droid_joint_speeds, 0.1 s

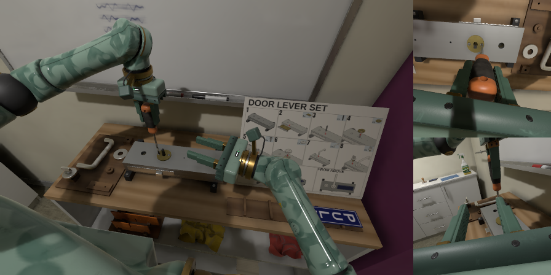R joints 15 43 -10 123 133 -57 -49, 436 -129 223, 25 97 -1, 97 -25 3, 44. L joints 97 11 -70 84 138 -139 -64, 517 25 237, -2 0 -100, 16 99 -1, 32. Torso joints 253. Base. Camera 105 -202 584, 72 10 -69, 15 -99 1

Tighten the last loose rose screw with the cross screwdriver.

[0.02, 0.00, -0.01, -0.01, 0.00, 0.00, 0.01, 0.60, 0.03, 0.02, -0.03, -0.04, 0.02, 0.04, -2.26, 1.00, -0.003, 0.000, 0.000, 0.00]
